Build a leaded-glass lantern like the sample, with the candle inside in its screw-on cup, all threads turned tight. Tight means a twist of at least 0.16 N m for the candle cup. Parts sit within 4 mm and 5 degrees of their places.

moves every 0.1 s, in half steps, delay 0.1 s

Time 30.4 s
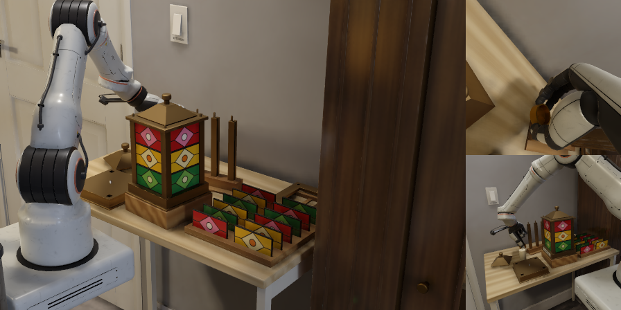C523 R457702734528592473569500573039t521537676i534596678m508597677r486557585l470557577e414587635

R467444484498494500500r499501496l500501497
R442452471500490500500
R421454455500484500500
R408452441500478500500r500502498l500501498
R409456421498470500500
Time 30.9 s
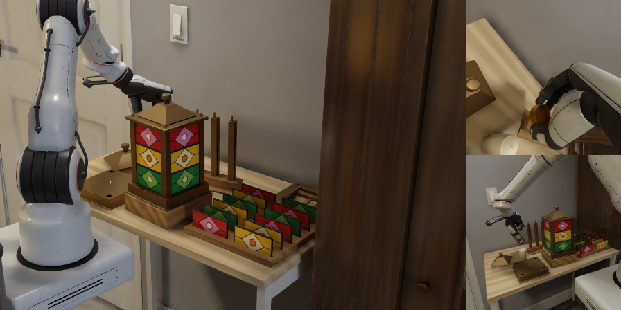C523 R443688728531592476561500579039t521537676i534596678m508597677r486558581l469558574e408576619

R418464405498462500500
R426470396498458502500
R430474398498458502500
R441488413498464502500
R454508431496470502500
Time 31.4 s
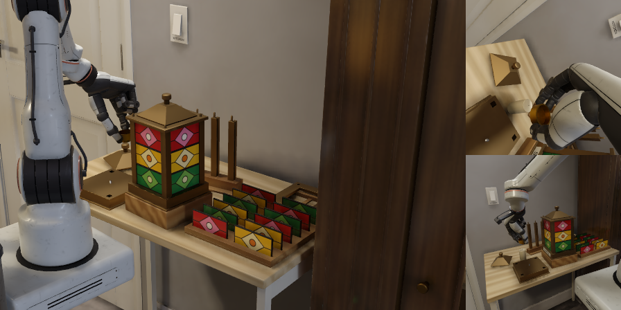C523 R422679703539591490528499596039t521537676i534596678m508597677r486560579l469559572e408566586

R469540452496480502500
R482568469496488502500
R493586484
R500586494
R500566498500500502500
